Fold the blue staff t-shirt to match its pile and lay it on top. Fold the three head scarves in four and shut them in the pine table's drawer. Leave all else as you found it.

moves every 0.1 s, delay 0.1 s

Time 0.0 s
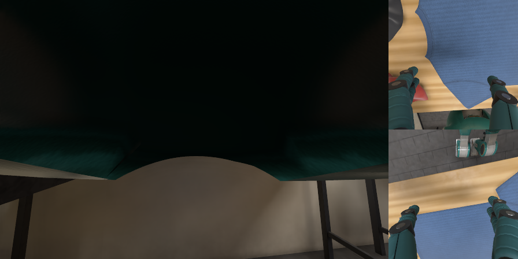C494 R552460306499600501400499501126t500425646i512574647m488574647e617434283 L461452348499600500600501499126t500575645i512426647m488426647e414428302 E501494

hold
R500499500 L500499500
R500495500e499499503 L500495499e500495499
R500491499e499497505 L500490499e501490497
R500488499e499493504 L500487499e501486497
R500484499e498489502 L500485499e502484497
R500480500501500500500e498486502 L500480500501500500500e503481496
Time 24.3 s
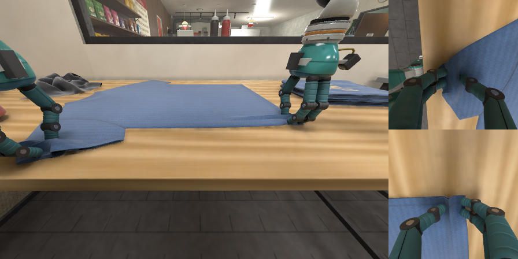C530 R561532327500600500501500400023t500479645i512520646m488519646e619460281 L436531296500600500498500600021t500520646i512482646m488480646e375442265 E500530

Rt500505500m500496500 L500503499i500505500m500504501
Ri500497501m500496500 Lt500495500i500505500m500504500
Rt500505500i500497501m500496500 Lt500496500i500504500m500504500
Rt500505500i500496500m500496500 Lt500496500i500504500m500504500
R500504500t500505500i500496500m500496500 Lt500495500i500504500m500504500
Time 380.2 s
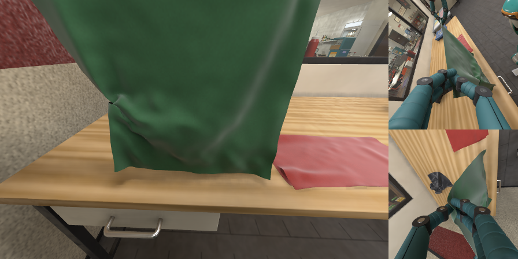C533 R540463309472581552468543416000t500493646i512504648m488504649e616459267 L448462309584550519478564427000t500503646i512498647m488495647e368442230 E500532

hold
hold
hold
hold
hold
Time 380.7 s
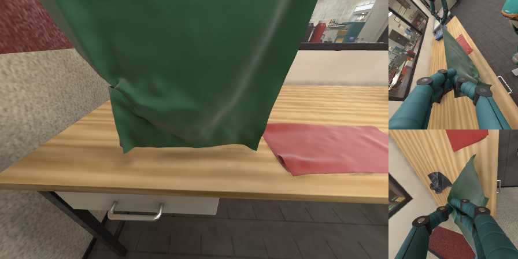C535 R540462309472581552468543416000t500493646i512504648m488504649e616458267 L448462309584550519478564427000t500503646i512498647m488495647e368441230 E500535

hold
hold
hold
hold
hold
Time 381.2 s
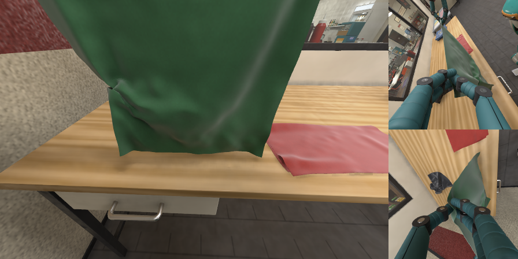C535 R540462309472581552468543416000t500493646i512504648m488504649e616458267 L448462309584550519478564427000t500503646i512498647m488495647e368441230 E500535

hold
hold
hold
hold
hold
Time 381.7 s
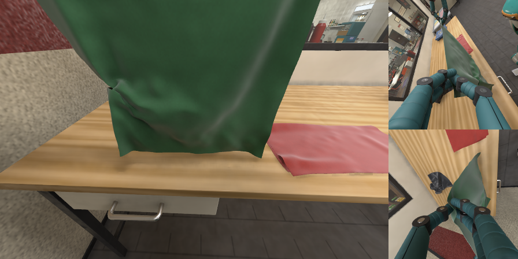C535 R540462309472581552468543416000t500493646i512504648m488504649e616458267 L448462309584550519478564427000t500503646i512498647m488495647e368441230 E500535

hold
hold
hold
hold
hold
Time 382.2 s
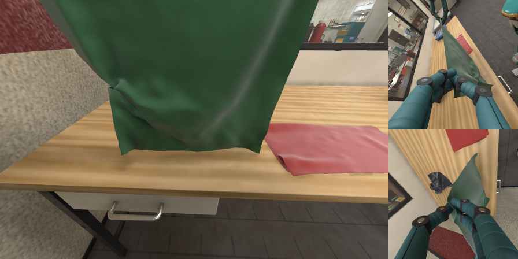C535 R540462309472581552468543416000t500493646i512504648m488504649e616458267 L448462309584550519478564427000t500503646i512498647m488495647e368441230 E500535

hold
hold
hold
hold
hold
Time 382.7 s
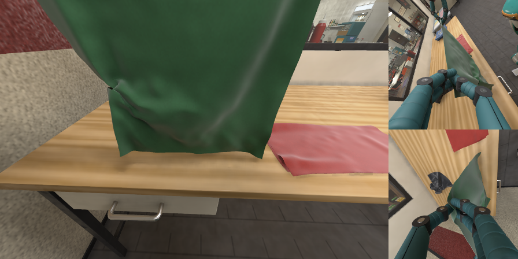C535 R540462309472581552468543416000t500493646i512504648m488504649e616458267 L448462309584550519478564427000t500503646i512498647m488495647e368441230 E500535

hold
hold
hold
hold
hold
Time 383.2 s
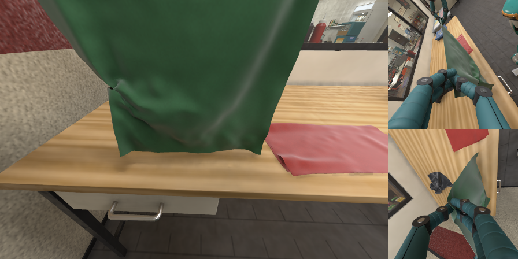C535 R540462309472581552468543416000t500493646i512504648m488504649e616458267 L448462309584550519478564427000t500503646i512498647m488495647e368441230 E500535

R500501496 L500501496
R500503491e506494493 L500503491
R500506484499500499500e509489489 L501505484
R500508481e507492491 L501508480
R499512489499500498500 L500513488
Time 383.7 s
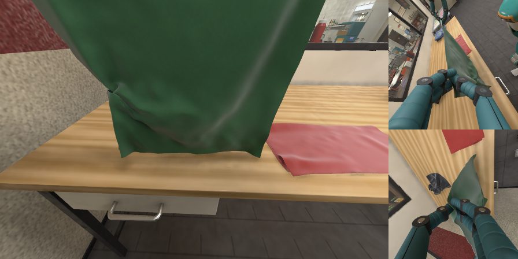C535 R540464304473581551468543415000t500493646i512504648m488504649e618456265 L448463304584550519478565427000t500503646i512498647m488495647e367441226 E500535

R499515501499499497500 L500517500499499500500
R499514514499499497500 L500515513
R499513521499500498500 L500513520500499500500
R500512523499500498500 L500512523500498500500
R500511522499499498500 L500511523
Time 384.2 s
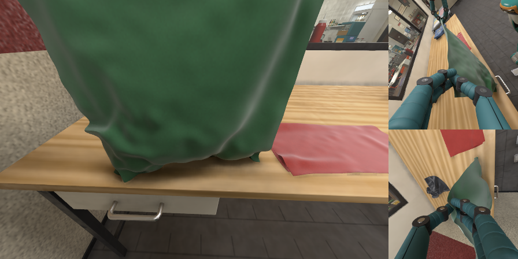C535 R539471309476583550470543415000t500493646i512504647m488504649e618458266 L448471308584550520480564426000t500503646i512498647m488495647e367442227 E500535

R500512521500499498500 L500513521501498501500
R500514521500499498500 L499515520
R499515520500498498500 L500516520
R499516520500498498500 L500516520501498501500
R500516520500498498500 L500516520
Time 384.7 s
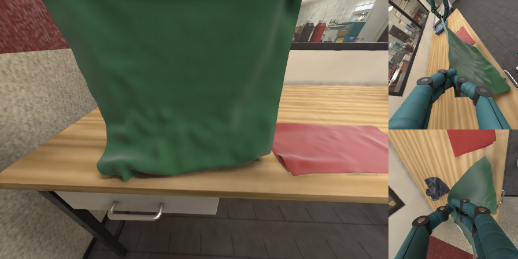C535 R539479320478585548475543413000t500493646i512504647m488504649e615462269 L448479320583551522481564426000t500503646i512498647m488495647e369446237 E500535

R500516519500498498500 L500516519500498501500
R500516519500498498500 L500517519500498501500
R500517519500498498500 L500517519501499501500
R500517519500498498500 L500517518501499501500
R500517519500498498500 L500517518501498502500
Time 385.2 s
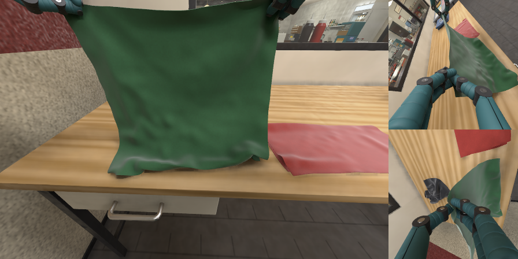C535 R539488331480586547480543412000t500493646i512504647m488504649e612467272 L448488331582552525481565426000t500503646i512498647m488495647e372450246 E500535

R499516519500498499500e492512505 L499517519
R500516519500499499500e492513505 L500517519500499501500
R500517519501499499500 L500517519500499501500
R500517519502499499500 L500518519500498501500
R499516519502499499500 L500517519501498502500
